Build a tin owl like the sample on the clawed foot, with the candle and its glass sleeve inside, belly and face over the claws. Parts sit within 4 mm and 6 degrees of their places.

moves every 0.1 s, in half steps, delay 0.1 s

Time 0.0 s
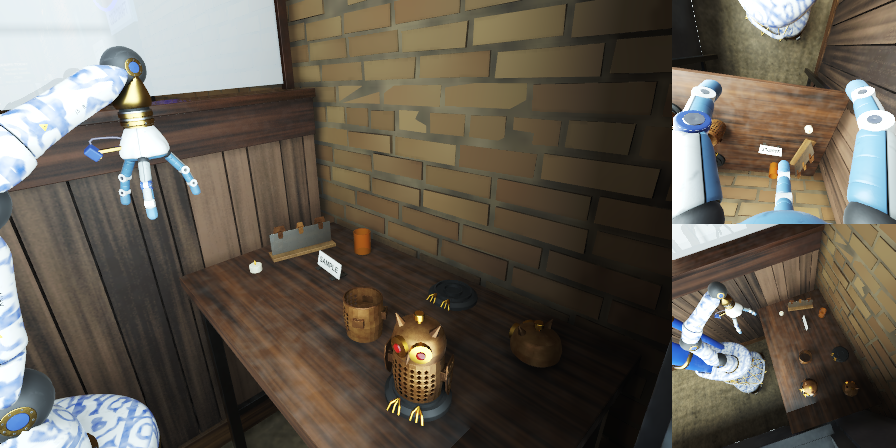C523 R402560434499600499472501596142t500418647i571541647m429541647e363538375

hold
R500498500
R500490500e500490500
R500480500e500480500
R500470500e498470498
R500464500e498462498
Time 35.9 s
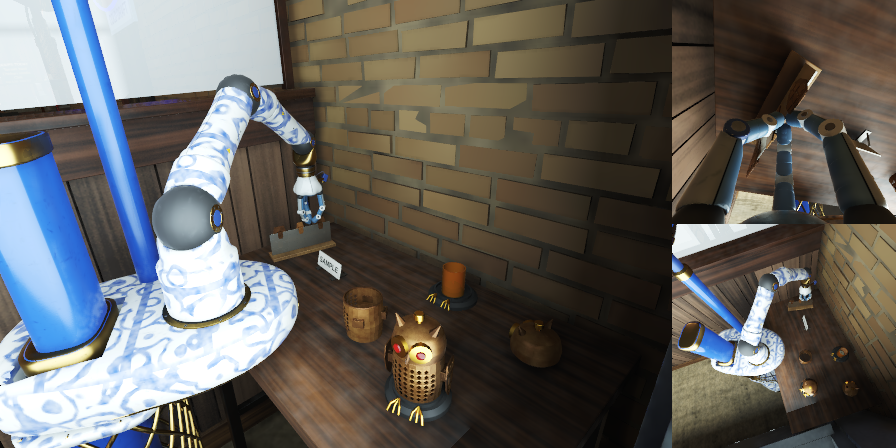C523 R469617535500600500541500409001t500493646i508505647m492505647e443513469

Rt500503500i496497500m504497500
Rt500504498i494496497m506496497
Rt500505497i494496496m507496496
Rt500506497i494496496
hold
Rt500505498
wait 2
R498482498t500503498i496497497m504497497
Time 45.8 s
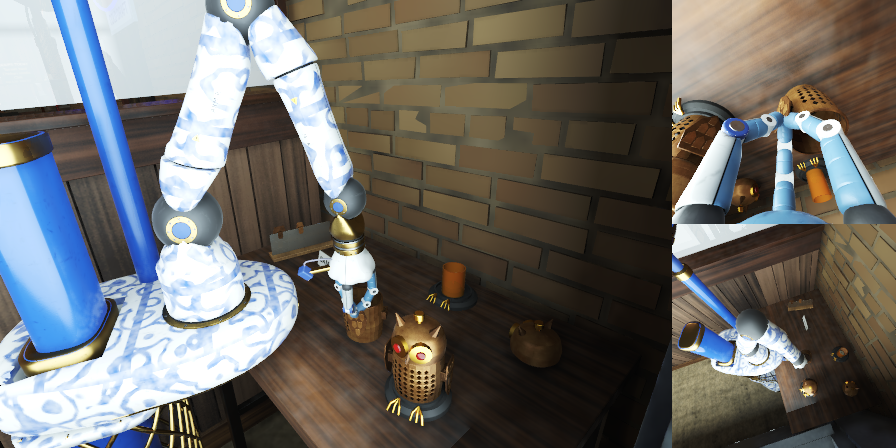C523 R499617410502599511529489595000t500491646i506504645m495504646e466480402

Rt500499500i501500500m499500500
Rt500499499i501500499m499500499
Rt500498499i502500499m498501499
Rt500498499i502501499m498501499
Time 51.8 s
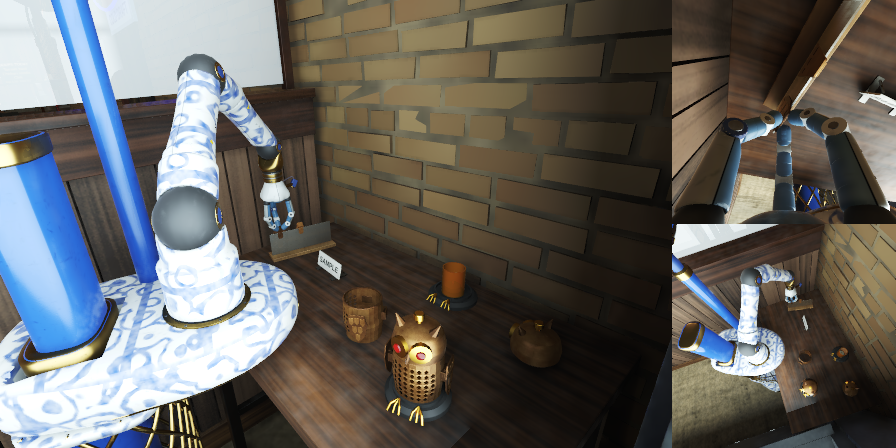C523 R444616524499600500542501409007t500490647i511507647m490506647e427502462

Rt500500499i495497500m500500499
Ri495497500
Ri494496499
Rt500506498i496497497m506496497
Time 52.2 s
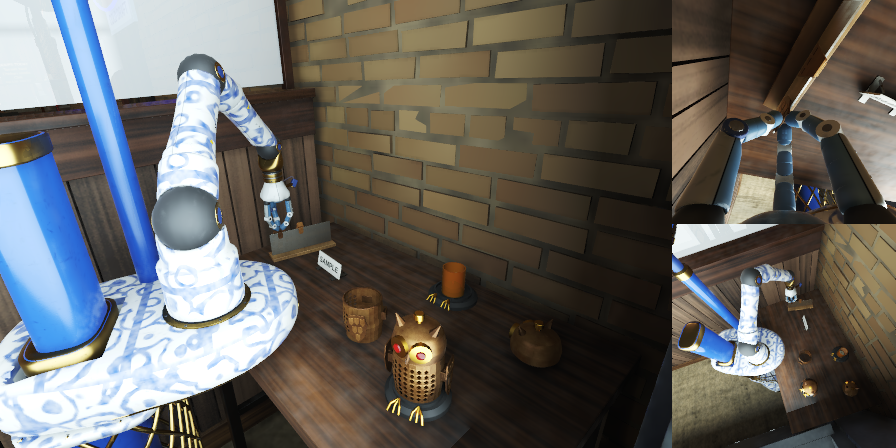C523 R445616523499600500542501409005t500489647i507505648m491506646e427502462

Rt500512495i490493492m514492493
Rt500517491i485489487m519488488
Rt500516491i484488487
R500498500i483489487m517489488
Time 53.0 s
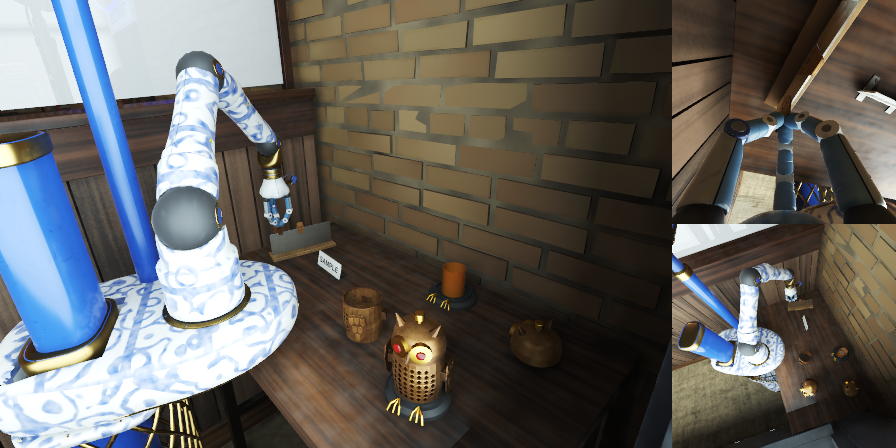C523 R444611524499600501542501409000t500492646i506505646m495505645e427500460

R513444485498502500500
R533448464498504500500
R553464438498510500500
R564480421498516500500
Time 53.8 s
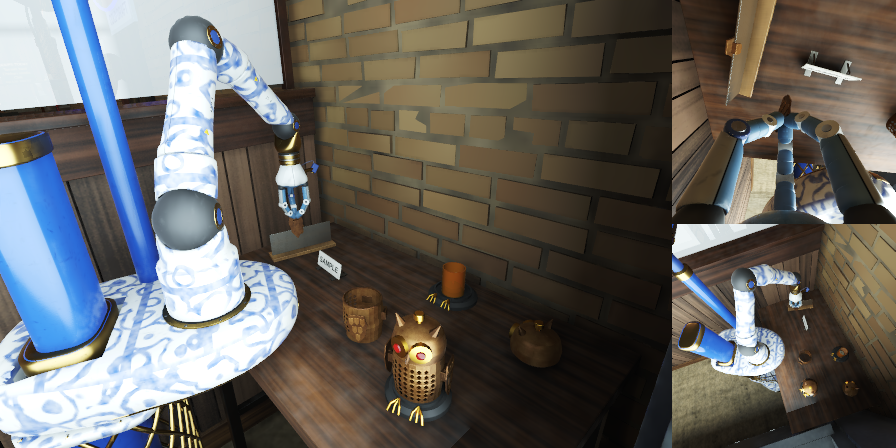C523 R465599499499600499524499403000t500492646i506505646m495505645e434486443

R569492411494522502500
R571492411494522502500
R571492411496522500500
R569490411496522500500
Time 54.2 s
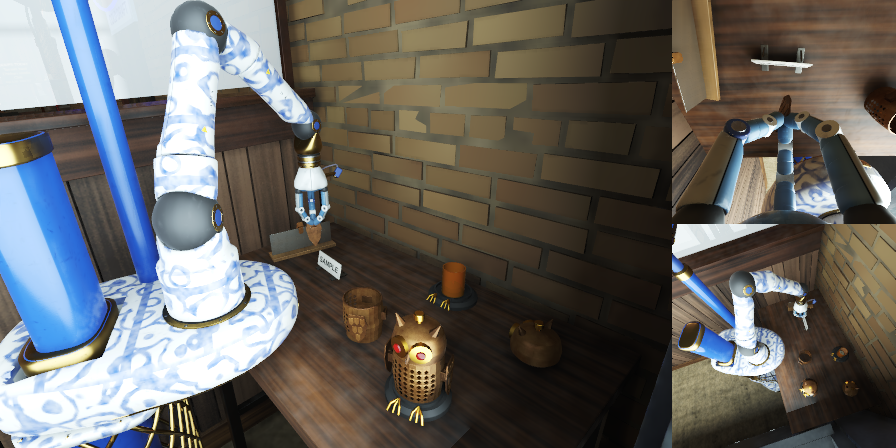C523 R479597481498600497508497400000t500492646i506505646m495505645e439482435

R569490411494522500500
R571492413494522500500e517494483
R571492413496522500500
R571492411496524500500
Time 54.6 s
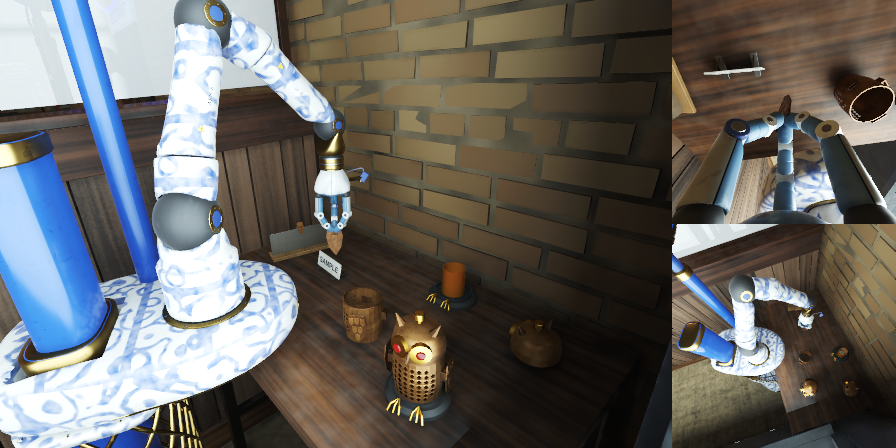C523 R494595462496600495492495400000t500492646i506505646m495505645e444480430

R571492409494524498500
R567498415494522498500
R551526434496518500500
R536558455496516500500
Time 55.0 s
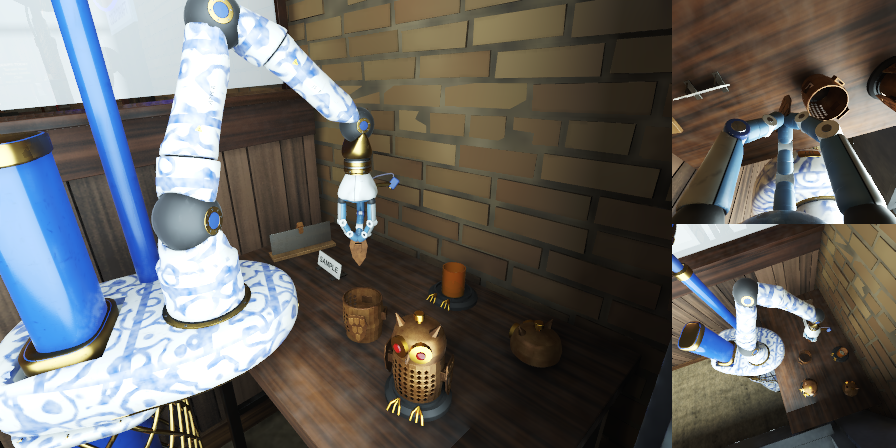C523 R507596445496600493477492403000t500492646i506505646m495505645e450481429

R518576475496510498500
R503576486498506498500
R497560490
R499540492
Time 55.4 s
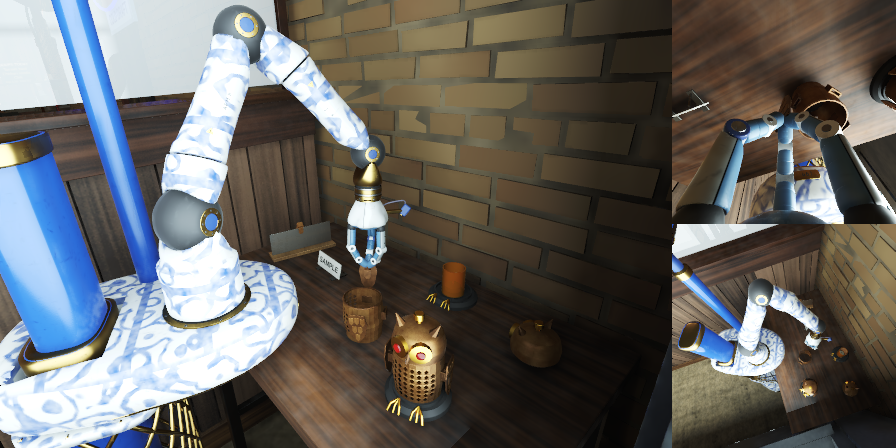C523 R509611441495600491471491405000t500492646i506505646m495505645e458487437

R498520498
hold
hold
hold
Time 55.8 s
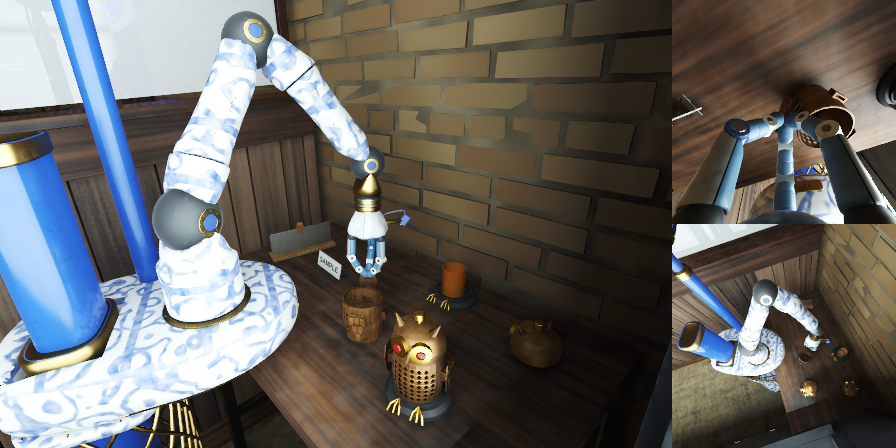C523 R509613441496600492471491405000t500492646i506505646m495505645e459488438

R500500498
R500500494
R499500492502500500500
R499502490
R499502488502502502500
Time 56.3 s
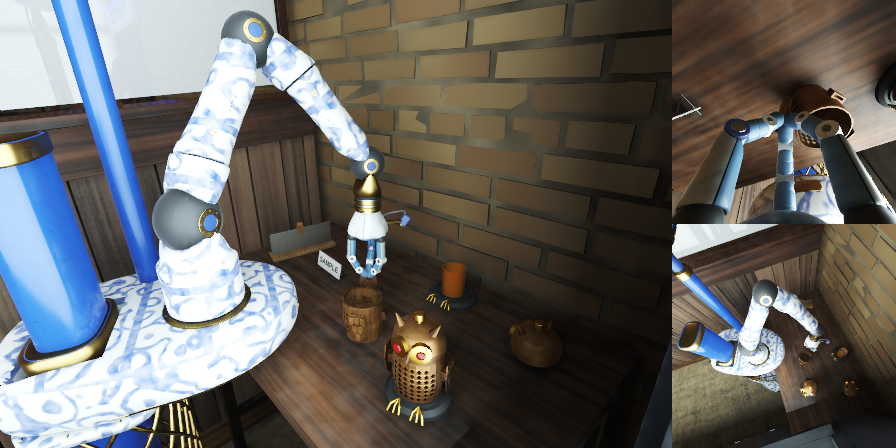C523 R508614440496600493471492405000t500492646i506505646m495505645e460488437

R499502488
R499502490502502500500
R497502490
R499502490
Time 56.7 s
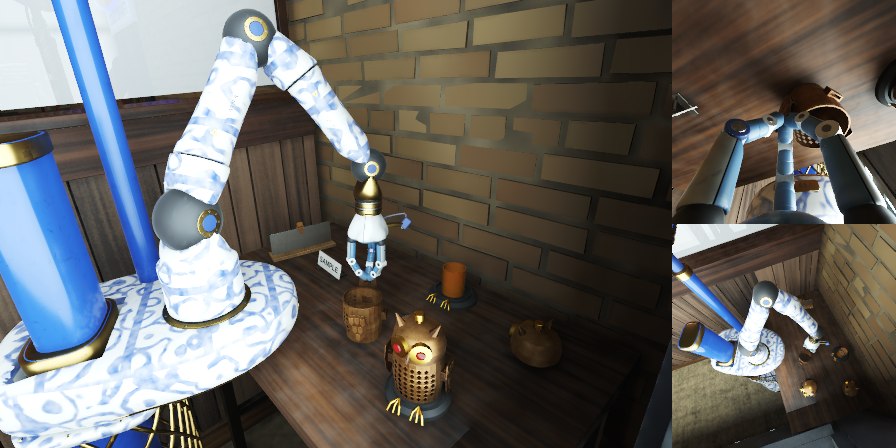C523 R508614438495600494470493405000t500492646i506505646m495505645e461487435

R499504490
R499506492
R498508496
R500510500
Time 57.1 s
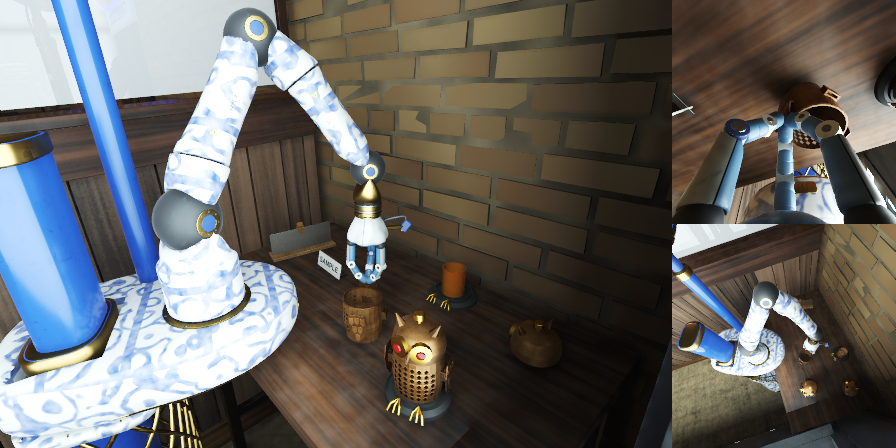C523 R508615436495600494470493405000t500492646i506505646m495505645e461488435

R502510502
R502510502
R500506502
hold
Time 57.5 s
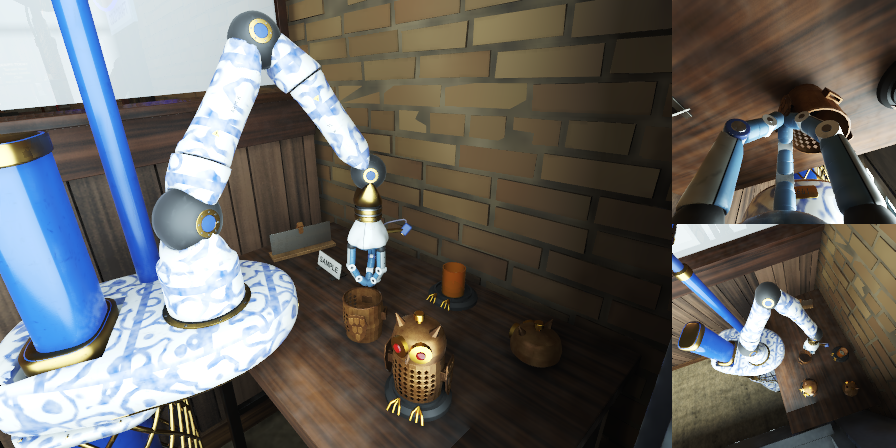C523 R508617436495600494470493405000t500492646i506505646m495505645e463489436

hold
hold
R500500500t500508496i491494494m509494494
R500502500t500501500i499500500m501500500
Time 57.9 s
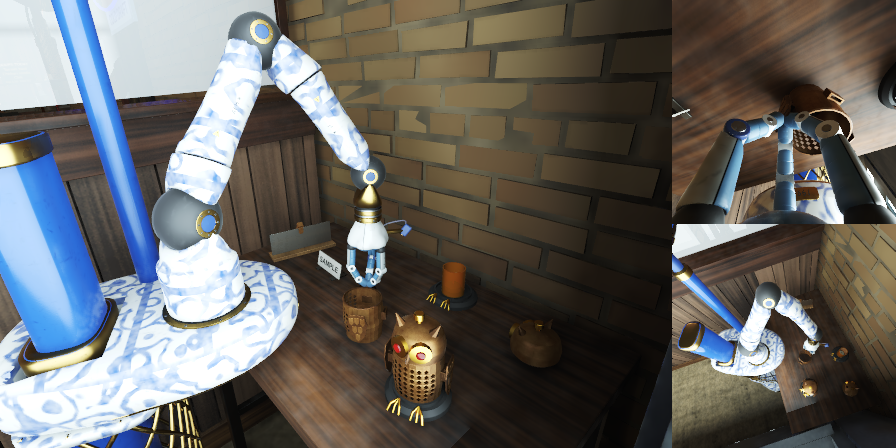C523 R508618436495600494470493405000t500491646i506505646m495505645e463489436

Rt500499500i501500500m499500500
Rt500499500i501500500m499500500
Rt500498499i501500499m498500499
Rt500498499i502501499m498501499
R502498502t500496499i505502499m495502500
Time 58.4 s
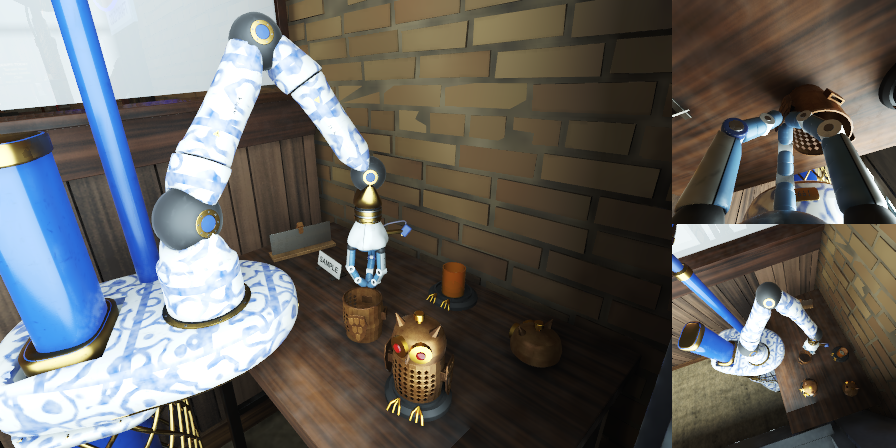C523 R508618436495600494470493405005t500488646i508506646m492507645e463489437

Rt500497500i506502500m495501501
R502496504
R500492504i502500501
R500484502
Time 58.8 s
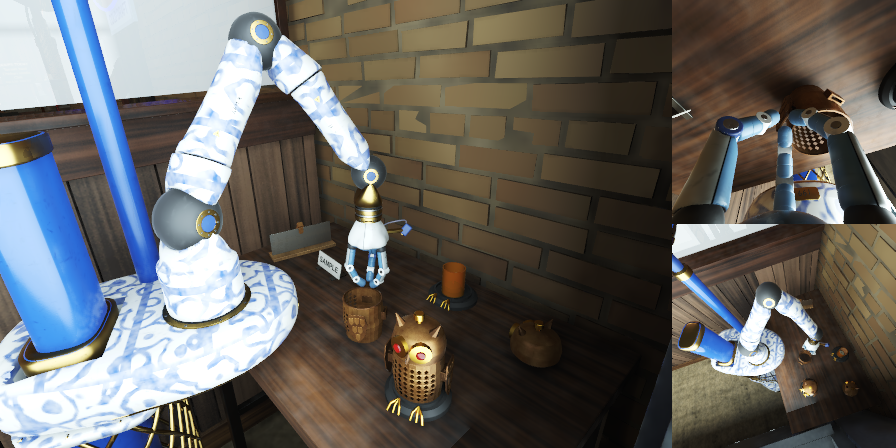C523 R508617437495600494470493405014t500485646i513508646m488508646e462489437

R500482500m499500500
R500488500
hold
R500498500
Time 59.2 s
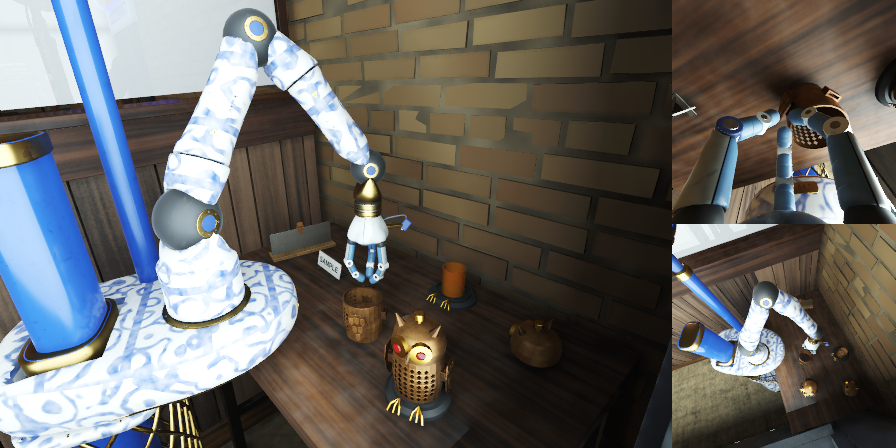C523 R508615437495600494470493405014t500485646i513508647m487508646e461488436

hold
R500498500t500497500i502501500m497501500
R500486502t500491500i507504500m492504500
R495474510t500487500i511506500m489506500
R484470531500498500500
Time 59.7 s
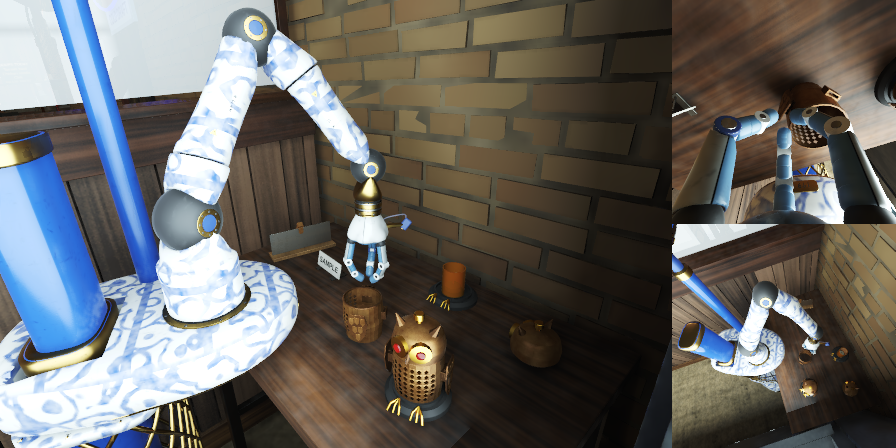C523 R508613437495600494470493405024t500479646i517510647m483510646e459486435

R472474554500494502500t500495500
R462482577502486502500
R453490591504480500500
R450494596504478500500
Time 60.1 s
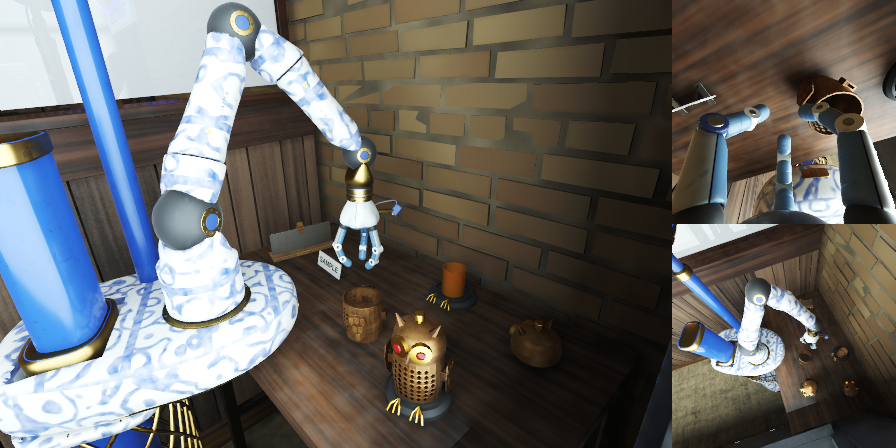C523 R502608450495600494477493403040t500472646i524514647m476514646e452485436

R450494596504476500500
R450492596504476500500
R448492596504476500500
R448492596504476500500
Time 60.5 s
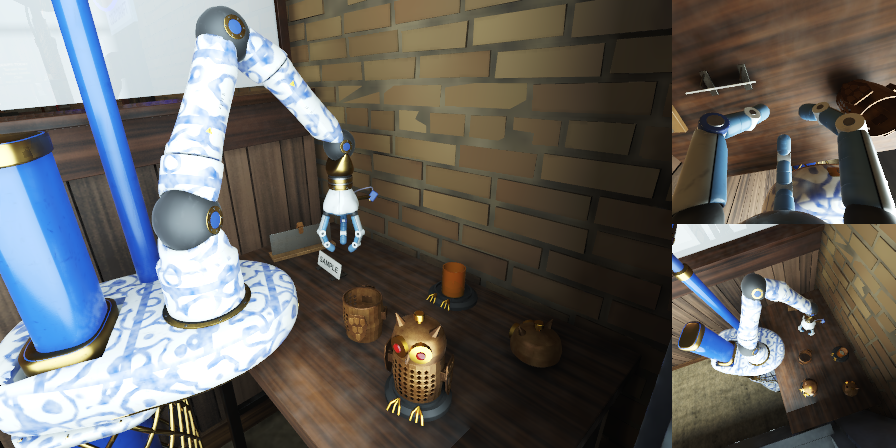C523 R492607470496600495493495400040t500472646i524514647m476514646e446486441

R450492596504476500500
R450492596504476500500
R452492597504476498500
R451494594504476498500
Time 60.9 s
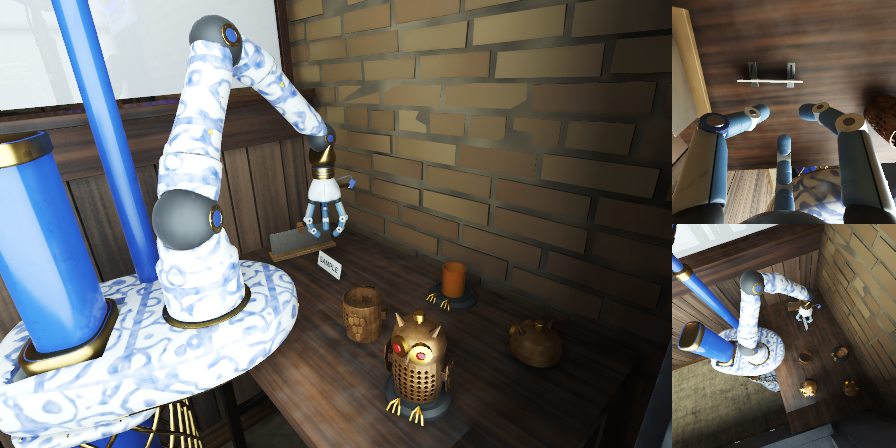C523 R481605490497600497511497401040t500472646i524514647m476514646e441489447

R451492594504476498500
R450492596504476500500
R450492596504476500500
R451494594504476498500
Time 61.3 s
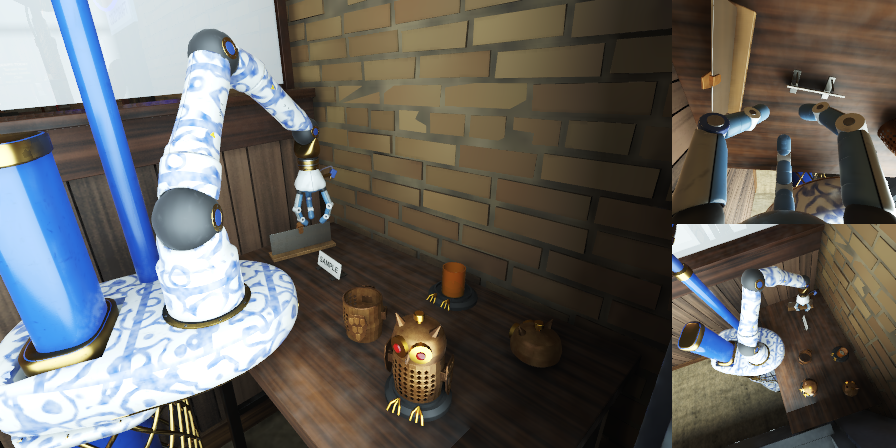C523 R471604510498600498528498404040t500472646i524514647m476514646e437495455

R453494591504478498500
R460504579502484500500
R469518562502490500500
R481528537
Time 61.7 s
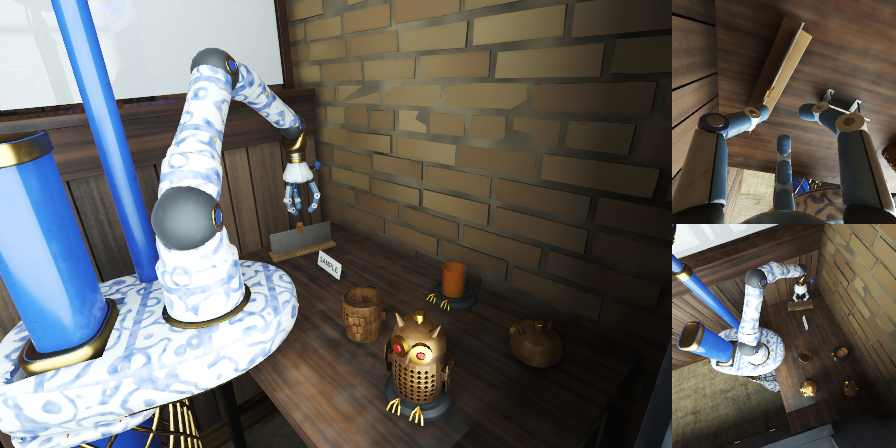C523 R462604528499600499541499409040t500472646i524514647m476514646e435504463

R493528513
R500516502
hold
R500500500
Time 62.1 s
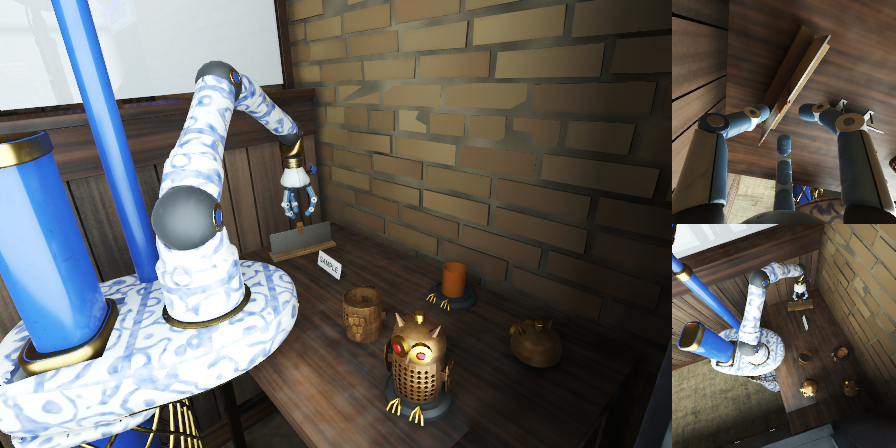C523 R460609531499600499542500409040t500472646i524514647m476514646e434506465

hold
R500502498t500503500i497499500m502499500
R500516498t500505500i495498500m504498500
R500530500502500498500
R502536500t500505500i496497500m504498500
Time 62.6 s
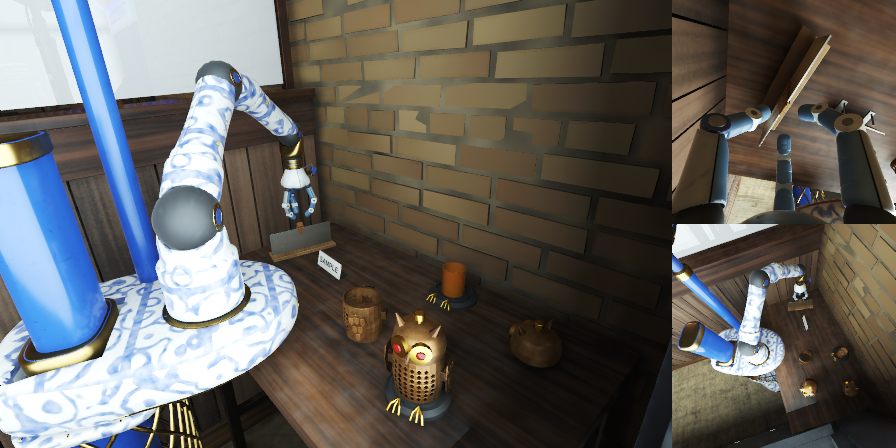C523 R460611531499600500542500409034t500476646i521513647m478513646e434507466

R500532500t500505500i496497500m504498500
R500520500t500505500i496497500m504498500
Rt500505500i495497500m504498500
Rt500505500i495497500m504498500
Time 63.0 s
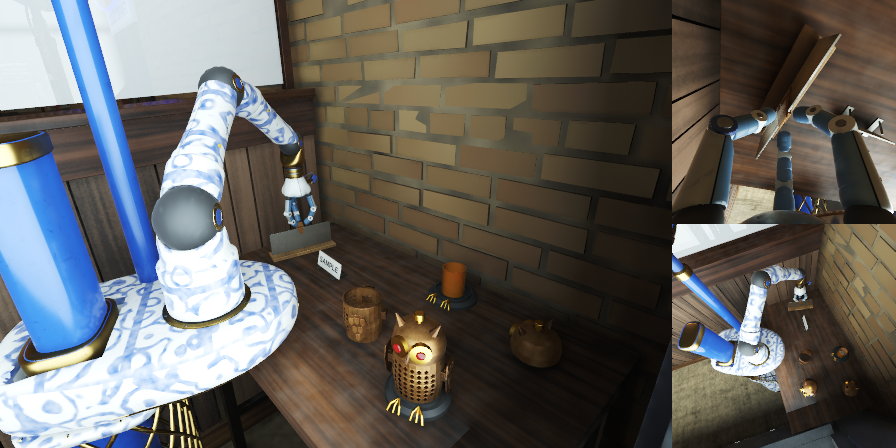C523 R460616531500600500542500409023t500482646i517509647m482511646e435509467

Rt500505500i495497500m504498500
Rt500505500i495497500m504497500
Rt500505500i495497500m504497500
Rt500505500i495497500m504497500
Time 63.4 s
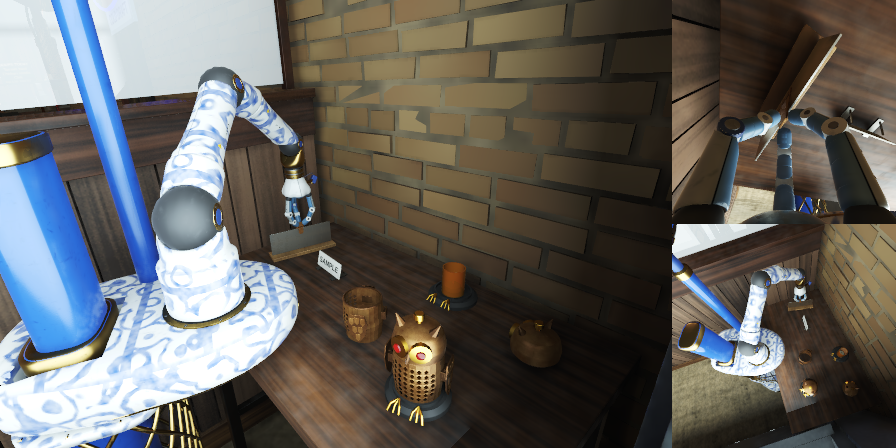C523 R460616531500600501542500409011t500488647i511506647m487508646e435509467

Rt500505500i495497499m504498500
Rt500500499i499500499m504497500
Rt500499499m505497500
Rm505497499
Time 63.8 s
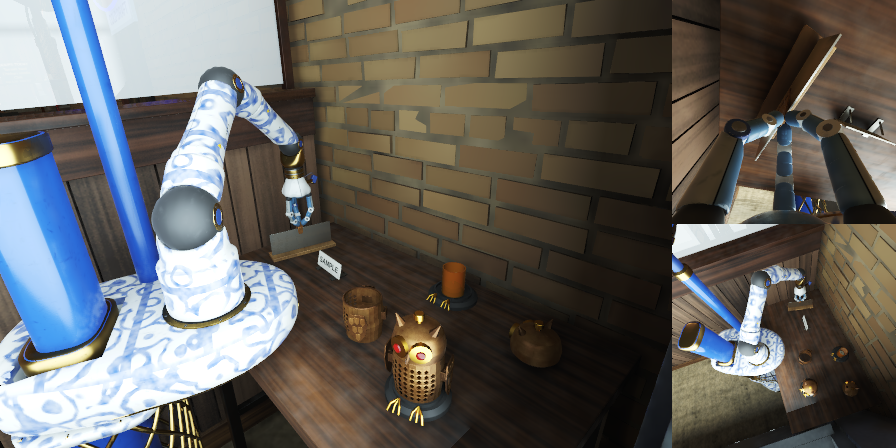C523 R460616531500600501542500409005t500490647i509506647m491506647e435509467

Rm505496499
Rt500506497i492495496m507495495
Rt500511494i486491491m513491490
Rt500515492i481489487m517488486
Rm516489488
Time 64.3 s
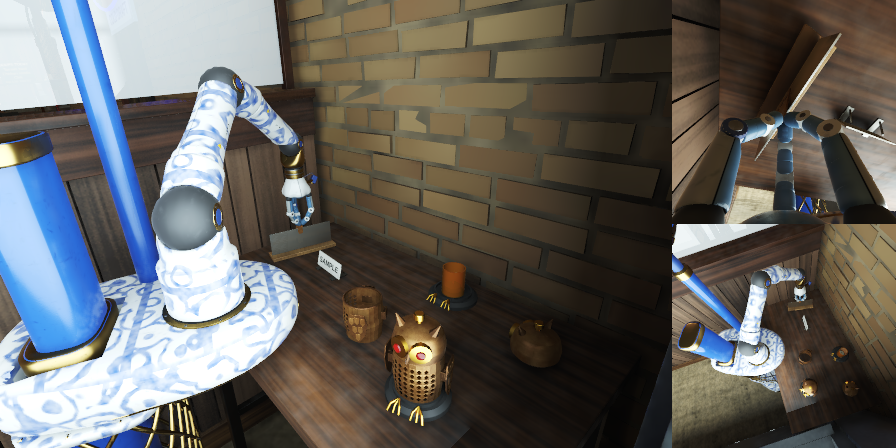C523 R460616531500600501542500409000t500491646i506504645m495504646e435509467

R500496500
R500486500
R500470500m516489488
R498454502
R500444500
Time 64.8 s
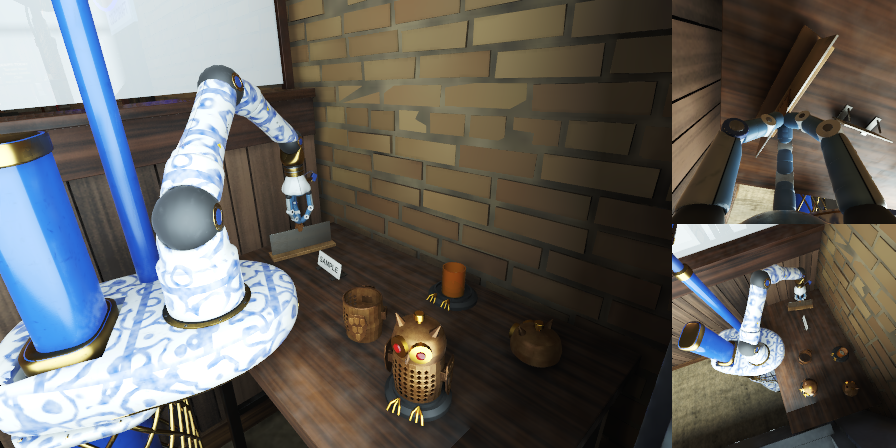C523 R460612531500600501542500409000t500491646i506504645m495504646e434507465

R510442481500492500500
R525446458500482500500
R537464435500464500500
R544480423498450500500
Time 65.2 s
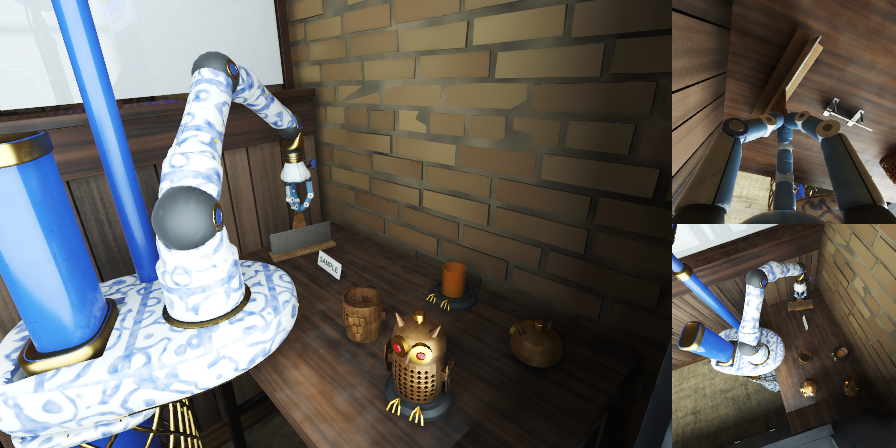C523 R463601526500600501550501413000t500491646i506504645m495504646e436498457

R542492425498440500500
R537494433498436500500
R535494439500436500500
R535492439500436502500
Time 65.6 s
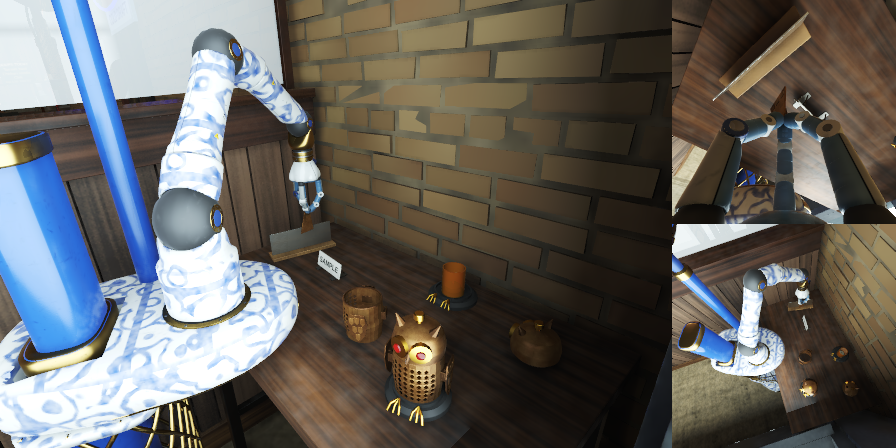C523 R472599511499600501582501442000t500491646i506504645m495504646e443490448

R535494439500436502500
R535494439498436500500
R533494438500436500500
R533494438500436500500
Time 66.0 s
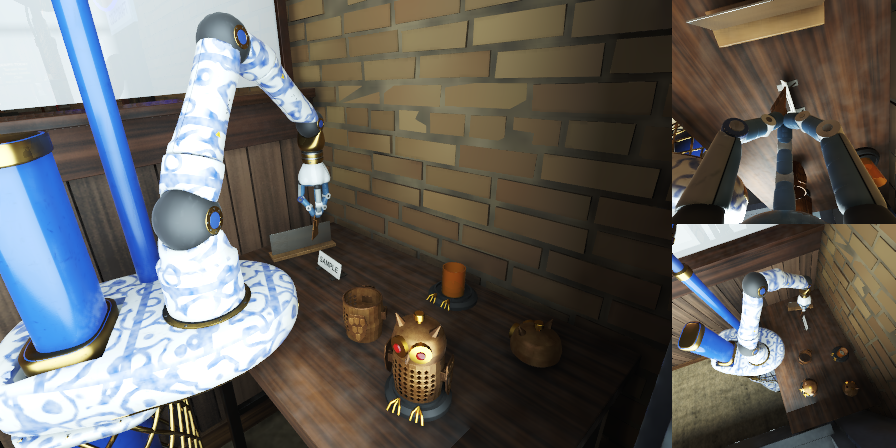C523 R479598498498600501599502485000t500491646i506504645m495504646e448486439

R533494438500436500500
R535494439500436500500
R535494441500436500500
R535494441500436500500
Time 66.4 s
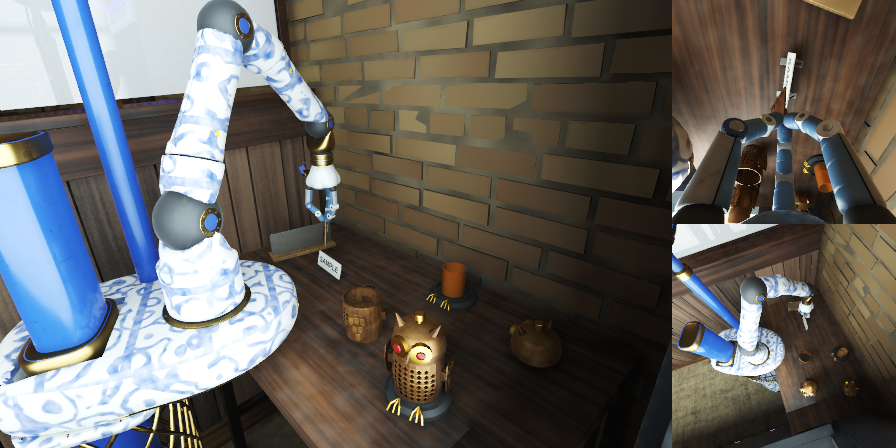C523 R485597486497600501595502530000t500491646i506504645m495504646e452482431

R533494438500436500500
R533494438500436500500
R533494438502436500500
R535494439502436500500
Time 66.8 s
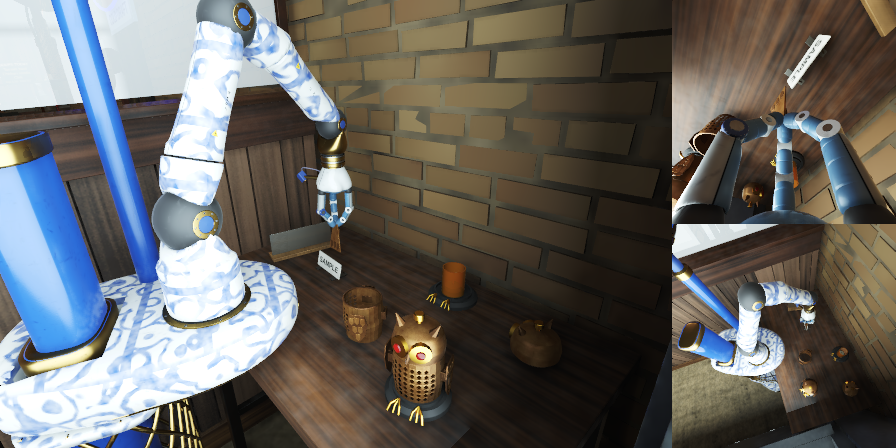C523 R492596473496600501572502570000t500491646i506504645m495504646e455480423

R535494439500436500500
R535494439500436500500
R533494438502436500500
R533494438502436500500
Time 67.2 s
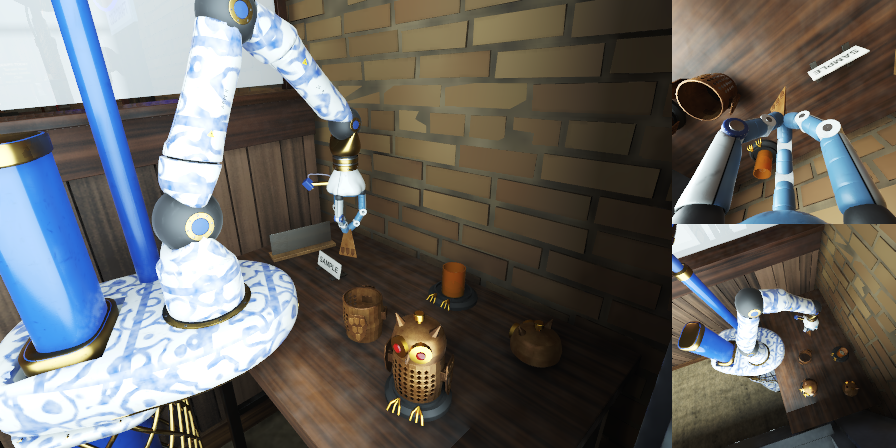C523 R499595460495600501533501594000t500491646i506504645m495504646e457479417

R533494440502434500500
R533496438502434500500
R533496438502436500500
R533496438502436500500
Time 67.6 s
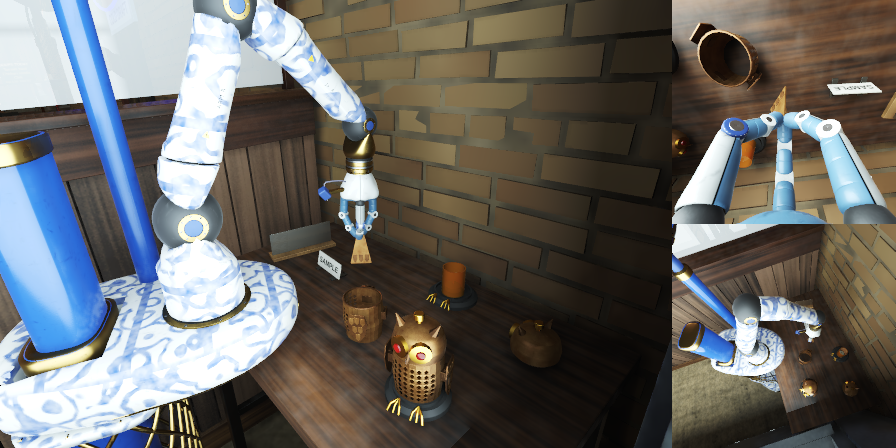C523 R506593448494600502487498599000t500491646i506504645m495504646e458478411

R535498439502436500500
R535498439502436498500
R535498439502436498500
R533498438502436500500
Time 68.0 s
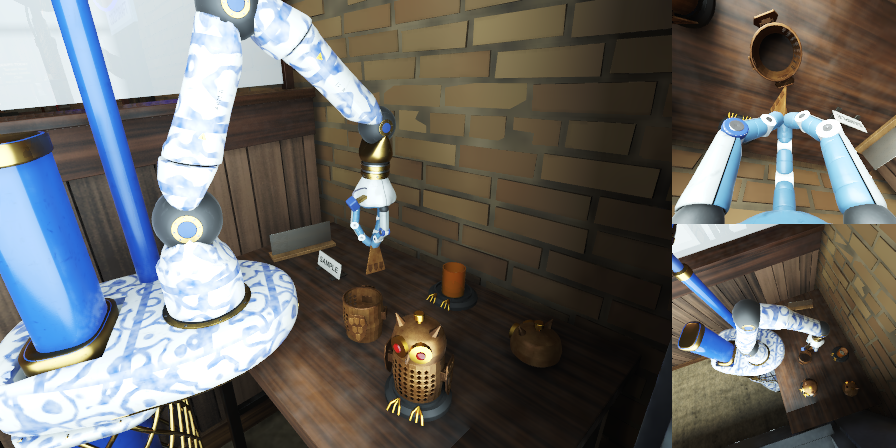C523 R513593435493600501445495583000t500491646i506504645m495504646e461478406

R535502439504436500500
R535508437504436500500
R531532442504438500500e533514487
R526558452502446500500
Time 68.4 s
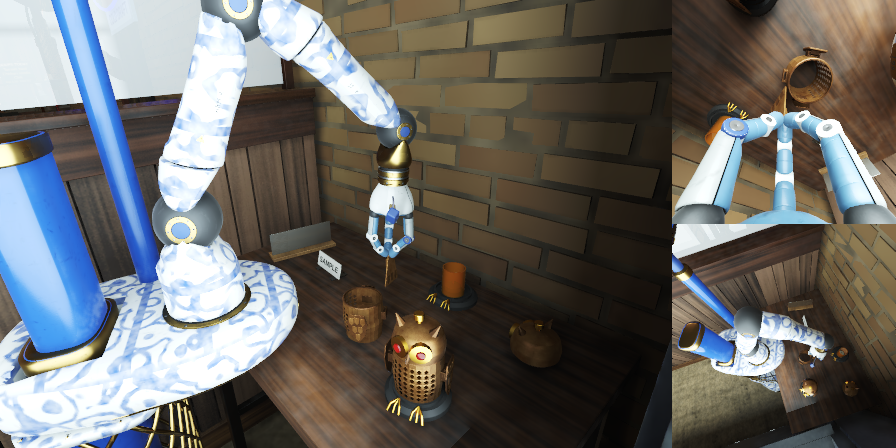C523 R520594422492600502414492550000t500491646i506504645m495504646e466480402

R512574473502464498500
R499576490500480498500
R490562501
R492542503
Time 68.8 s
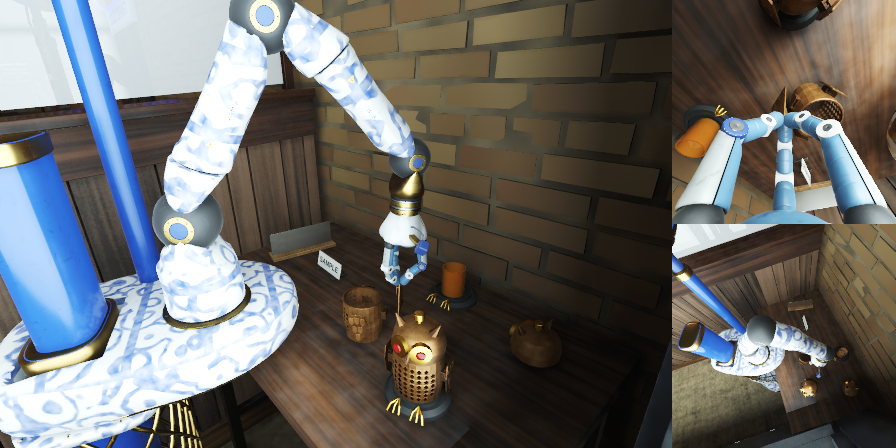C523 R522609418491600501404491528000t500491646i506504645m495504646e476486402

R496520502
hold
hold
hold
R498500502
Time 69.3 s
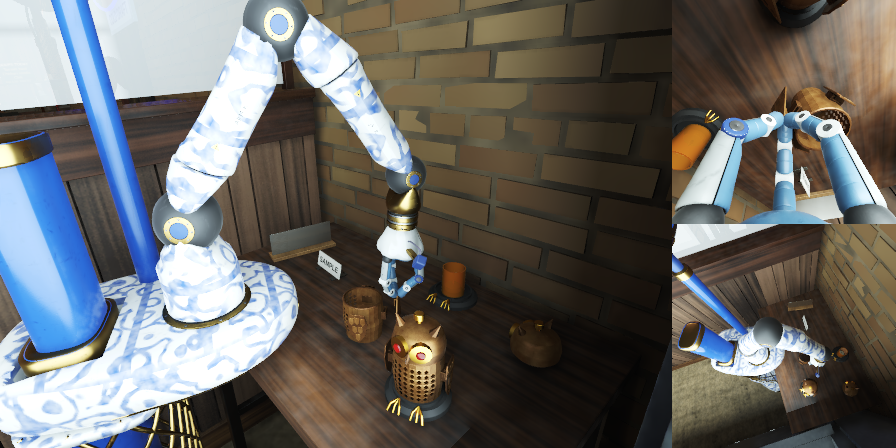C523 R521613418492600501404492528000t500491646i506504645m495504646e478486402

R494502502502498504500
R490504503501498508500
R490504501503498508500
R490504503503496508500
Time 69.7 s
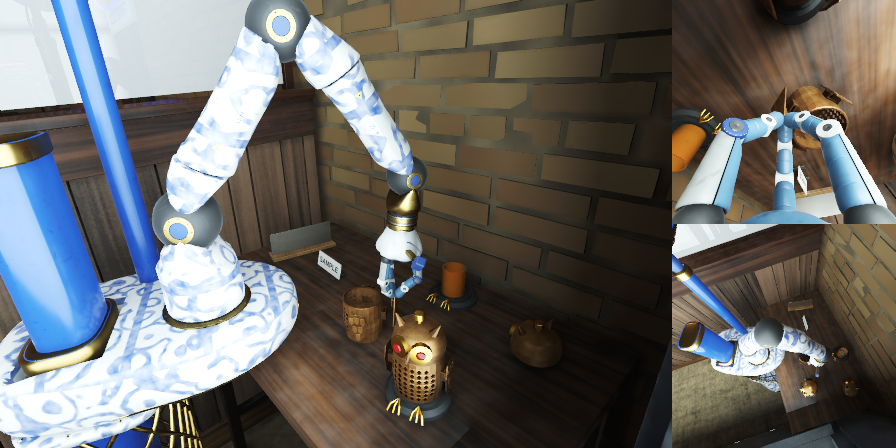C523 R520614418488599502405488527000t500491646i506504645m495504646e479487402

R490504503503496510500
R490504503501498510500
R492504501502498506500
R490504501502498504500
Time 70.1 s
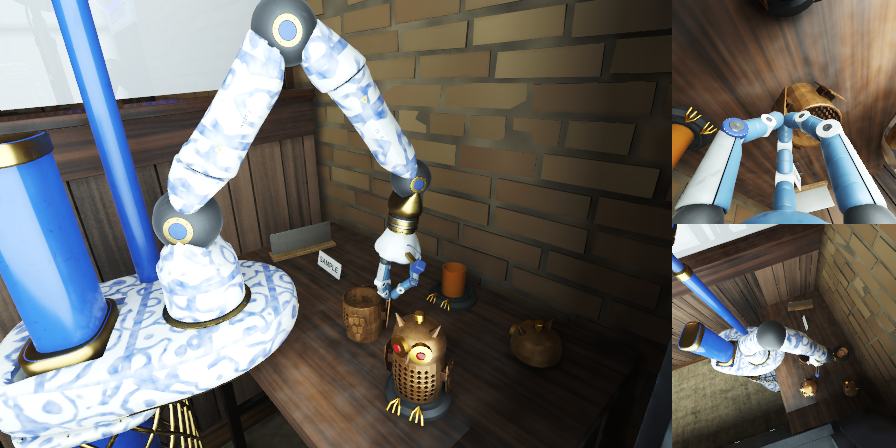C523 R518615419482598503405482525000t500491646i506504645m495504646e481488401

R492506501
R494508502
R496510502
R500510500
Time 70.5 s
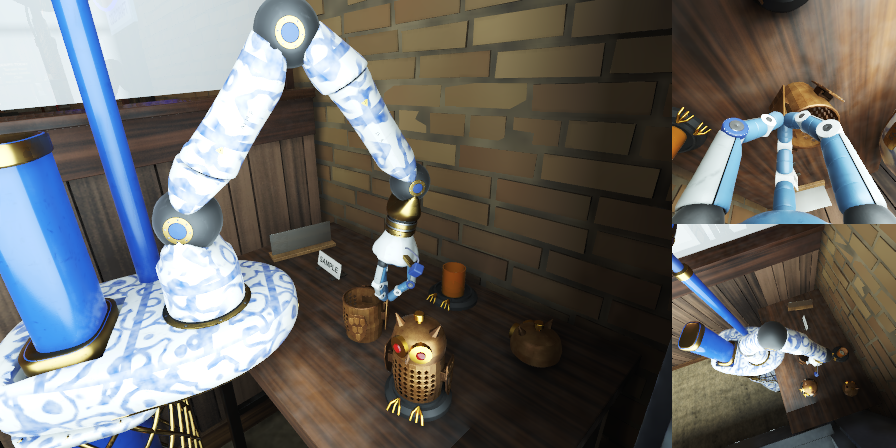C523 R516616419481598503405481524000t500491646i506504645m495504646e482489401

R502510498
R504508498
hold
R500498500
